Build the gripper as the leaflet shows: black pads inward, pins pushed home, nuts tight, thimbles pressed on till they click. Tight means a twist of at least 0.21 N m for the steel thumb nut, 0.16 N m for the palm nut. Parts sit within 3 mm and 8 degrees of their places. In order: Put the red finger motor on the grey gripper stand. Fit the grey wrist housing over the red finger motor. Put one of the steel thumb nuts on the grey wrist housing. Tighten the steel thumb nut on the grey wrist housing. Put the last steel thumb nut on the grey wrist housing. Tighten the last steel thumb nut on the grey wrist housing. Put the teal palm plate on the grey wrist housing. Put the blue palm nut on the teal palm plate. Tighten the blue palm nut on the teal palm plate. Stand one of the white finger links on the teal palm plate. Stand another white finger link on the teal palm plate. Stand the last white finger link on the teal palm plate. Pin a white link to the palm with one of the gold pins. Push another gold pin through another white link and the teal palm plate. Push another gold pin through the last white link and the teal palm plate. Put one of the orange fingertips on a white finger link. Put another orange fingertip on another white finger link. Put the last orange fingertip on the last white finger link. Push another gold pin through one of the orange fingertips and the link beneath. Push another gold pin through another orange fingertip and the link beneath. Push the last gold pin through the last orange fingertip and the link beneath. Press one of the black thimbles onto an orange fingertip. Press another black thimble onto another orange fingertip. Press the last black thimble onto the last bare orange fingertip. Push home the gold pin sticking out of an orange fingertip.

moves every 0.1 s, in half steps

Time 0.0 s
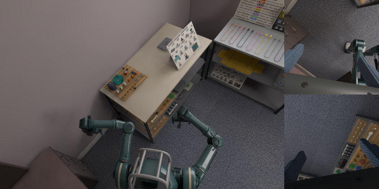C559 R525848380500600500401500511110e575824335 L359826359499600500599501489110e427805360

hold
R500496500 L500496500
R500484500e500484500 L500484500e500484500
R500468500e500466500 L500468500e500468500
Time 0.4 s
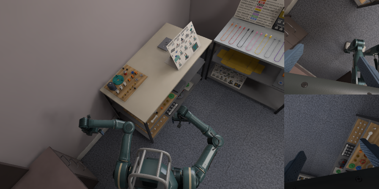C559 R525846380500600499401500511110e575823335 L359824359499600500599501489110e427804360

R500454500e500456500 L500454500e500456500
R500446500e498452502 L500446500e498450498
R500450500e498454500 L500450500e498452498
R500458500e500458500 L500458500e500460500
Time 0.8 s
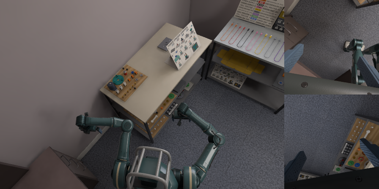C559 R525835380500600500401500511110e575813335 L359813359499600500599501489110e427794360

R500462500e500462500 L500462500e500462500
R500462500e500462500 L500464500e500462500
R500462500e500462500 L500464500e500462500
R500462500e500462500 L500462500e500462500
